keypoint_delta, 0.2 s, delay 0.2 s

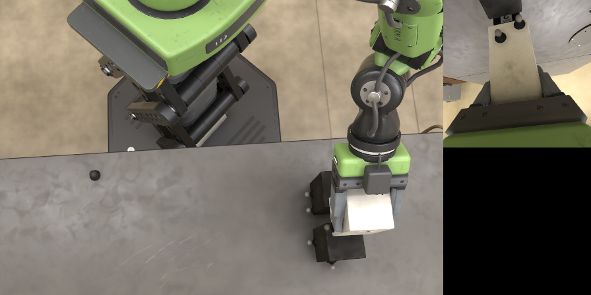R 205 798 77, 4 71 -71, 100 0 5, 67. Camera 1037, -1 97 23, 100 1 0

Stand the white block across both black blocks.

R499503499509500500489500499
